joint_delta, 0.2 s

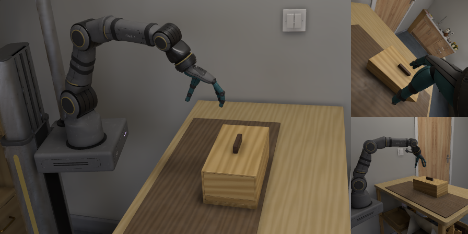R joints 30 15 1 78 12 57 -22, 512 -203 252, -7 4 -100, 98 -19 -8, 81, tips 13 -12 103, 18 90 104, 3 91 105. Torso joints 516. Base. Camera 576 -1406 767, -12 90 -42, 99 9 -8

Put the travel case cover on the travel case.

done
